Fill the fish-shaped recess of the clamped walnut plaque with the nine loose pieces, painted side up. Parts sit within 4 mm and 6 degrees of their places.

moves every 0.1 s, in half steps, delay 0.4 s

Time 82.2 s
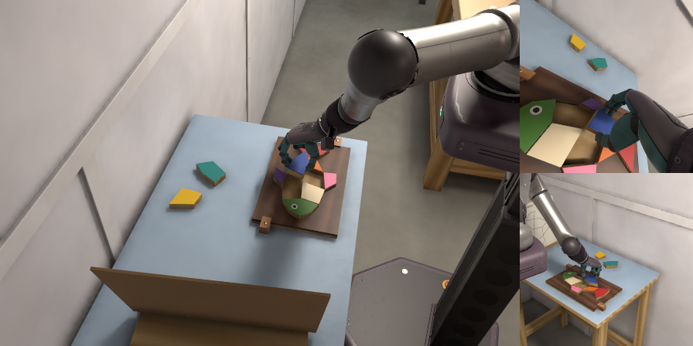C545 R529712472500600500408500540039t515520624i523574625m506573625r490543556l478542551e549596405

R503514501
R503514501
R503514501
R503514501
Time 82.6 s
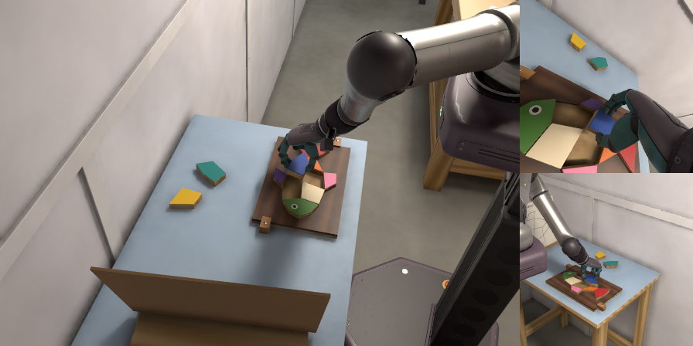C545 R529714472500600500408500540039t514520624i524573625m506573625r490543556l478542551e548597405

R503514503
R501512504
R501508504
hold
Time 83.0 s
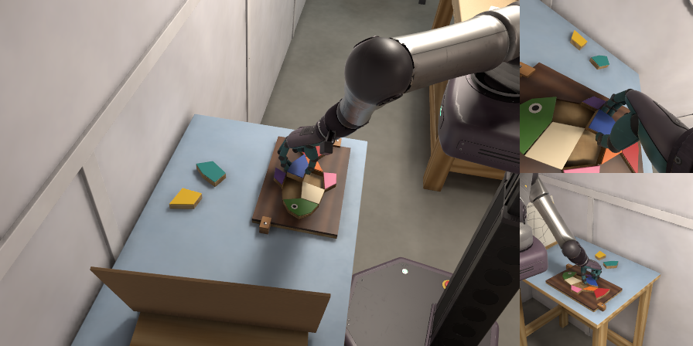C545 R529716472500600500408500540039t514520624i524573625m506573625r490543556l478542551e548599405

hold
hold
hold
Rt501515497i500493499m500493498
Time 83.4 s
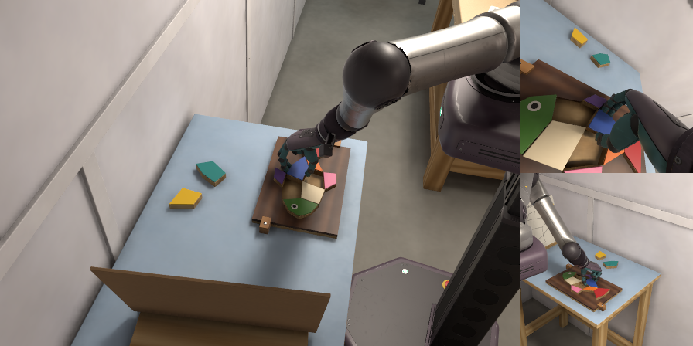C545 R529718472500600500409500540039t514520624i524573625m506573625r490543556l478542551e548602406

Rt500507499i500497500m500497499
R503496501t500499500i500501500m500501500
R503494501t500497500i500502500m500503500
R503488501t500496500i500504500m500504500
R501478502t499500500i500501500m500501500
R492458501500492500500t500496500i500504500m500504500r500499501l500499501e504466501
R477442501500480500500t500492500i500508500m500509500r500499502l500500503
R442444503500464500500i500508500r500498506l501498505
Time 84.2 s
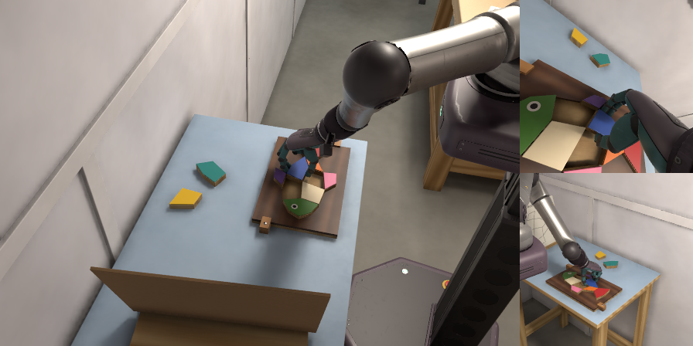C545 R529718472500600500408500540043t515517624i524575625m506575625r490543556l478542551e547601406

R403458506500450500500r500499504l500499503e481460549
R373476506500438500500r500497504l501498504e473482562
R358488506500430500500r500498503e468500572
R355492508500426500500i500501500r500499503l501499503e466516575
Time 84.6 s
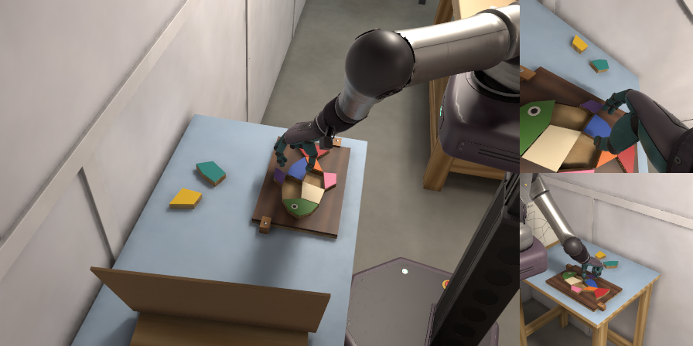C545 R527711472500600500406500535056t515511624i524582625m506582625r490542557l478541553e548597406

R353494508500424500500e466530579
R353496508500426500500r500500502l500500502e468544579
R356500507499430503500r500501502
R377510506499438503500
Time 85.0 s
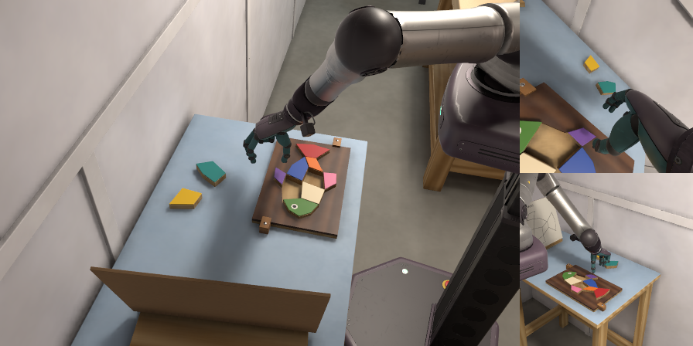C545 R507708473500600500400500503062t515508624i524585625m506586625r490539563l479539558e544592414

R402522504501450502500
R440528504501466502500
R469530502501480502500
R490522501
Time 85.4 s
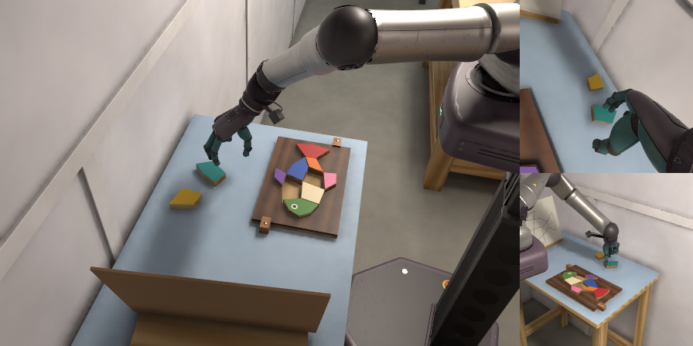C545 R484708474500600500407500464063t515508624i524586625m506586625r490540566l478539560e539598426

hold
hold
hold
hold
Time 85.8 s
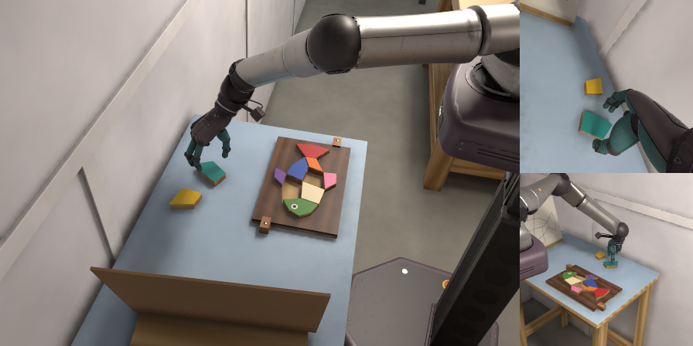C545 R473712474500600500416500446063t515508624i524586625m506586625r490540566l478539560e537606436

R503512501
R503524501498498501500t500501500i500499500
R503534501t500506500i500497500m500497500l500500499
R503534501t500505500i500495500m500495500
R502526499500500500500t500512500i500488500m500488500l501500500
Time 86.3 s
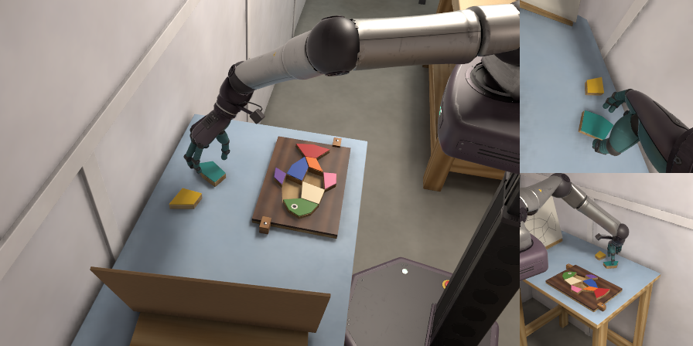C545 R473713474500600500416500446063t515508624i524586625m506586625r490540566l478539560e537608437

R504518501t500511500i500488500m500488500
Rt500503500i500499500m500499500
Rt501508499i499500500m500498499r500500498l500500498
Rt502515497i499496499m500494498r500500497
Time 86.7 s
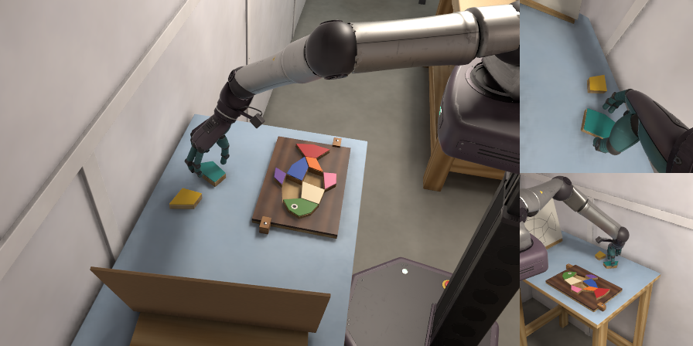C545 R473718474500600500416500445056t515512624i524583625m506583625r490540566l478539559e536611439

Rt502516497i499493499m500492498l501500497
Rt501516497i499491499m500489498r500500497l501501497
Ri499491499r500500497
Rl500500498
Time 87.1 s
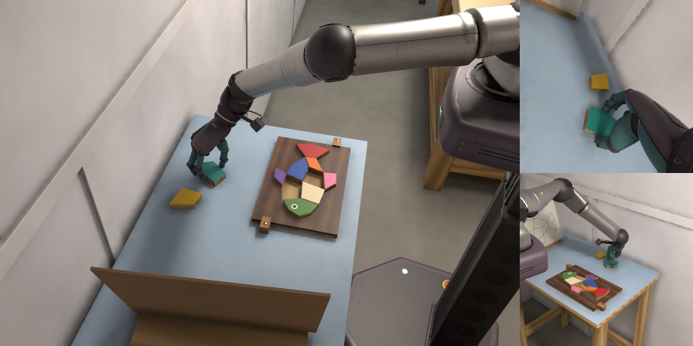C545 R473720474500600500416500445046t515517624i524577625m506578625r490540566l479539559e537613439

Rr500500497l500500498
R503496501
R503488501t500516497r500501497l500501498
R503476501
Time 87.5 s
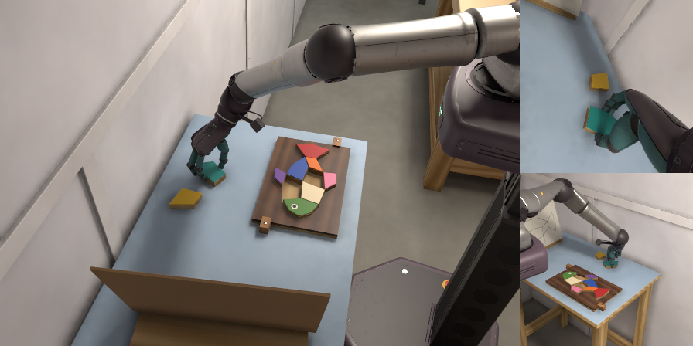C545 R473720474500600500416500445043t515519624i524576625m506577625r490540562l479540556e536613439

R506452498500508500500
R516432497500516500500r500501498l500501498
R550432485500528500500e513428434
R588444472500540500500e521424414
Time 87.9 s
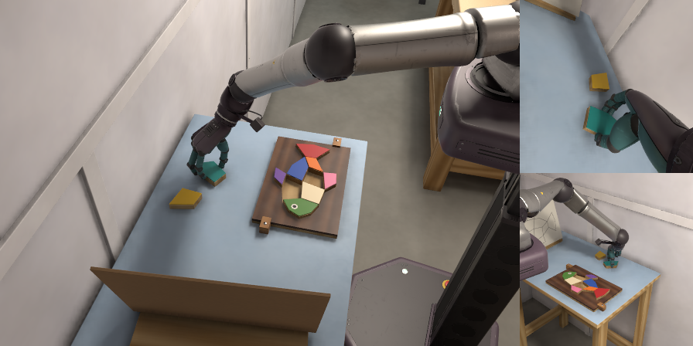C545 R473719474500600500416500445043t515519624i523575625m506577625r490540558l479540553e537612439

R620466461500548500500r499502499e531426400
R637482455500554500500e536436403
R643494455499558498500e542450401
R648498456499560498500e547462402
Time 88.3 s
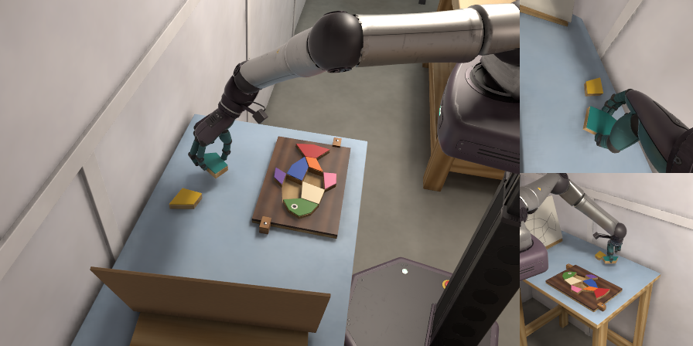C545 R477710473500600500411500454043t515519624i523575625m506577625r490541556l478541551e537604435

R648500456499558498500e551472402
R646500456501556497500e555480407
R631508462501548497500e551494415
R608514469501538497500
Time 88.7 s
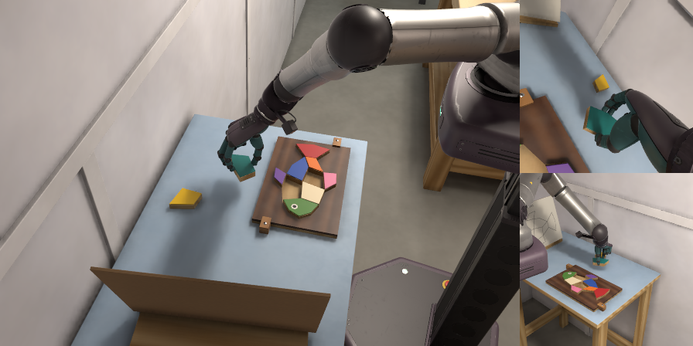C545 R497707466499600499402499481043t515519624i523575625m506577625r490543556l478541551e542594419

R572522482502526499500
R539526491500516500500
R518522496
hold
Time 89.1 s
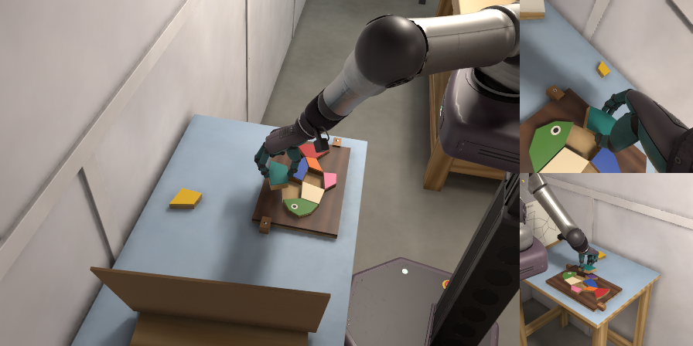C545 R518708459500600500401500511043t515519624i523575625m506577625r490543556l478541551e550590404

hold
hold
hold
hold
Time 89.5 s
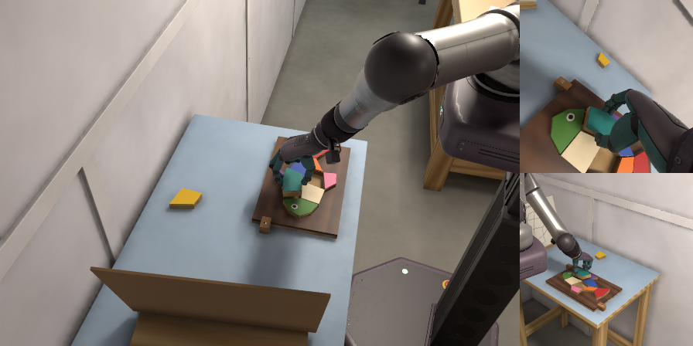C545 R525712457500600500402500520043t515519624i523575625m506577625r490543556l478541551e553594398

hold
R503500501
R503502501
R503506501
R503510501
R503512501
R503512501
R503508501
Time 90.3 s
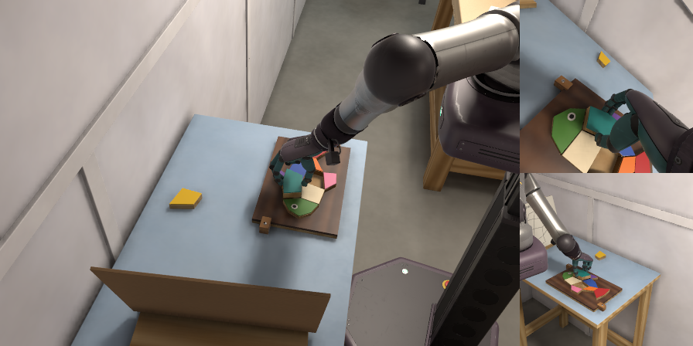C545 R525712457500600500402500520043t515519624i523575625m506577625r490543556l478541551e553594398

hold
hold
hold
Rt499512498i500494499m499492498
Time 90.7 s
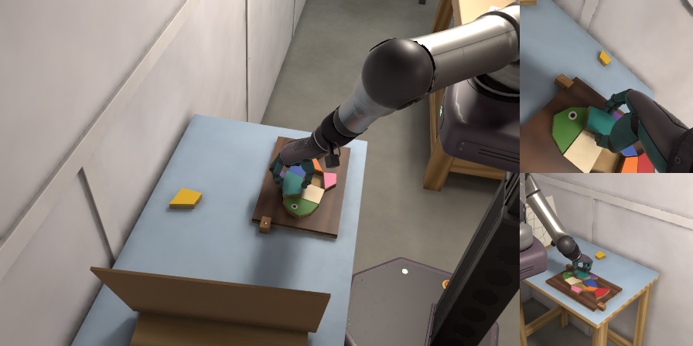C545 R525714457500600500402500520043t515519624i523575625m506577625r490543556l478541551e553596398

Rt500504500i500498500m500497500
R501496502t500499500i500501500m500501500
R501494502t501497500i500504500m500503500
R503486501t500496500i500505500m500505500
R498478501t500500499i500501500m500501500
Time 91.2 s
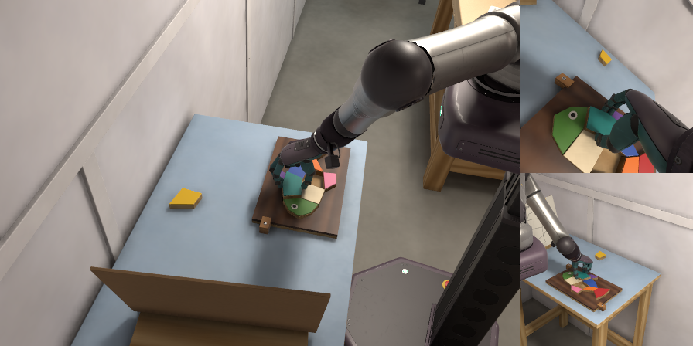C545 R525715457500600500402500520043t515518624i524575625m506577625r490543556l478541551e553597398

R480464498500502500500t500492500i500507500m500507500r500499502l500499502e508460499
R454454495500504500500t500490500i500509500m500508500r500498506l501498505
R412462490500510500500r500499504l500499504
R377474487500514500500r501497504
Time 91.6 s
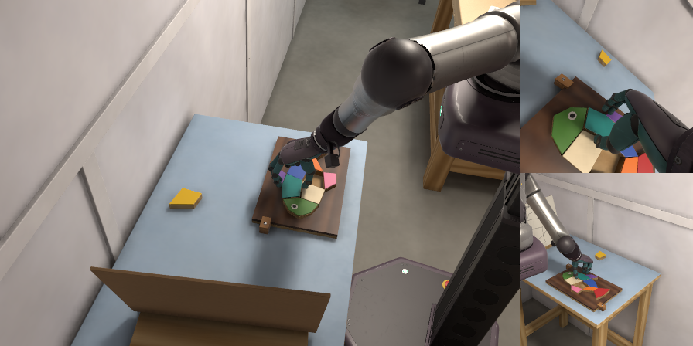C545 R525714457500600500402500520051t515515624i524579626m506581626r490543556l478541551e553596399

R351486485500516500500r501498504l500500502e483462542
R340492483500518500500
R335494482500520500500r500500502
R335494482501520502500r499500502l500500502
